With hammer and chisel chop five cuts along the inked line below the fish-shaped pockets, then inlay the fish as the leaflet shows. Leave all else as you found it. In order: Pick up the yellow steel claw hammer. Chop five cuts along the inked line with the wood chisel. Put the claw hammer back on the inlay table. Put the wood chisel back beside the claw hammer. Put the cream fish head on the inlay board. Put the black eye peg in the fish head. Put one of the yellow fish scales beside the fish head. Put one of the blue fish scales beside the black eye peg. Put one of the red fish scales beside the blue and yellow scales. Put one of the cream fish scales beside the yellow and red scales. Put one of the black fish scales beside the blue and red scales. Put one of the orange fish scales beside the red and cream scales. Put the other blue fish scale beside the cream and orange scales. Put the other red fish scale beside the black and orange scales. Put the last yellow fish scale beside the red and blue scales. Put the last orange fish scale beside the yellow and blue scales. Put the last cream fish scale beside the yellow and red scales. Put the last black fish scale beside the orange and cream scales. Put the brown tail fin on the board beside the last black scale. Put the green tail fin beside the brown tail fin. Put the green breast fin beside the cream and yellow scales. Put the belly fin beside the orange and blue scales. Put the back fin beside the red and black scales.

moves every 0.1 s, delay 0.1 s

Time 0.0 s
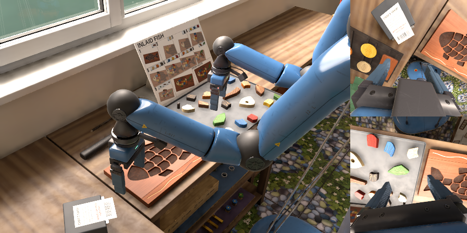C537 R544691530500600500461500408094e617648501 L473674410500600500539500592094e549639401

hold
B503502506
B509505520
B517510536
B523514547
B525515551
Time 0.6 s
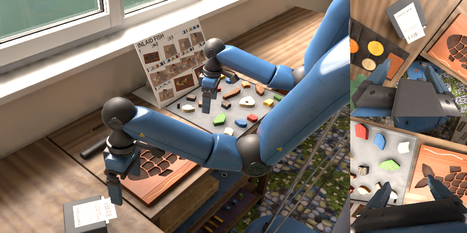C537 R532691522499600500469500405094e609648500 L471673398500600500531501595094e547639395

B522514546
L501499500 B515510534
B507504516
hold
hold
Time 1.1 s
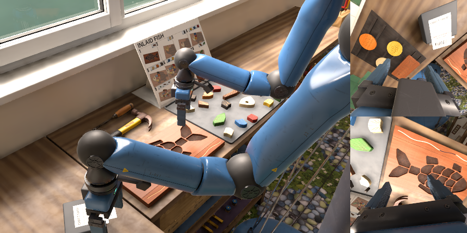C537 R511692506500600501481501402094e589648494 L465674375500600501519499598094e542639381

hold
hold
hold
hold
hold
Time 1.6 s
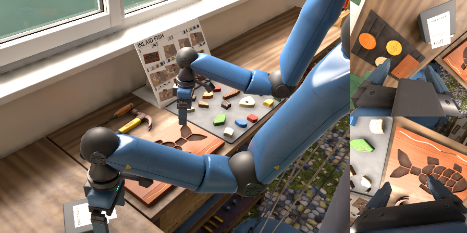C537 R511692507500600500481500402094e589648494 L466674376500600500519500598094e542639382

R502499501
hold
R499500500500501500460
R491497502500507500460 L498497500500500504500
R483493506501515500460 L497493501500500508500
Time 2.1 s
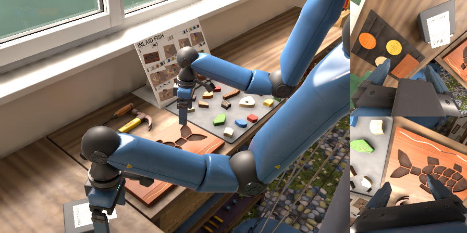C537 R511691507500600500478500402094e589648494 L466673376499600500519500598094e542639382

R477489509501522501500 L497489502499501512500
R472487511501526501460 L498485503499501514500
R471485512501528501500 L500482504500501513500
R471485511502528501500 L501480504500501512500
R472484511502528501500 L502479504499500512500
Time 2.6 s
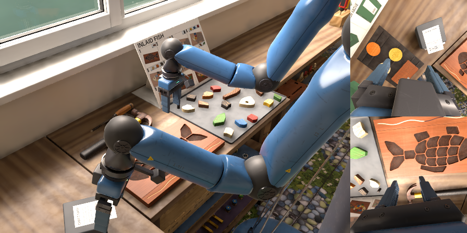C537 R497685512499600502437501422054e576644497 L465665378476597499520506598094e550642383

R472483511501528501500 L503477503499500511500
R472483511501529501500 L505476503500501509500
R473483511501530501500 L507475504500501508500
R473482511501529501500 L507474504500501508500
R474481511502528501500 L507474504500501508500
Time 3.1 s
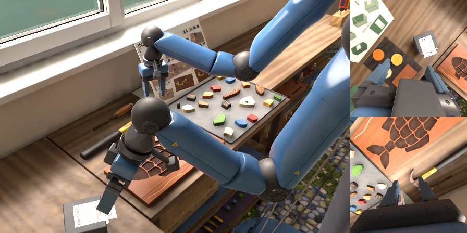C537 R481676518500600505405502467049e560636500 L467652380458591498520511597094e557645384

R475481511502529500500 L507475503500501507500
R476481510501529500500 L507476503500500507500
R477480509501528501500 L507475504500500508500
R478479509501528501500 L507475504500501508500
R479478509501528501500 L507475504500501508500
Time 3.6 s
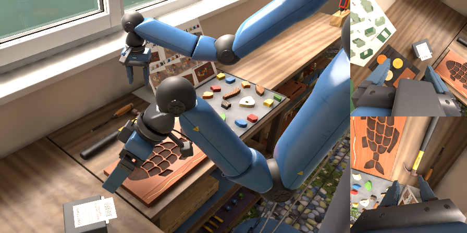C537 R468665524503600506402502522049e544623504 L471638382445584499519514597094e559646384

R480478509502528501500 L507475504500501509500
R484480508502525500500 L507478503500501509500
R488483506501520500500 L505482502500501507500
R493490503501511501500 L503489501500500504500
hold
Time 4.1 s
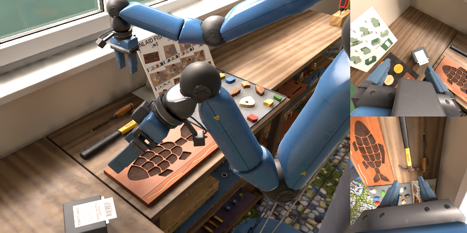C537 R459655528506600507422500562049e533609507 L475626384433575499518517597094e562647385

R500500500500500500500
hold
hold
hold
R501502500 L500502500
R501507500e500508500 L500507500e499507500
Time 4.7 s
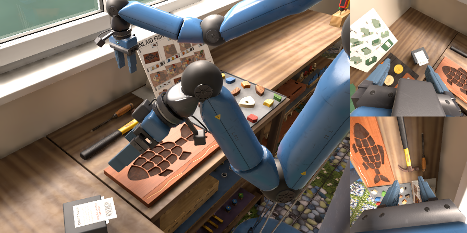C537 R459655528506600507422500563049e533609507 L475626384433574499518517597094e562647385

R500512500e500514500 L500513500e498514500
R500517500e500519500 L500517500e498519500
R499521500e500520500 L500521500e501520500
R500526500e501522500 L500526500e505522500
R500525500e501522500 L501525500e505522500
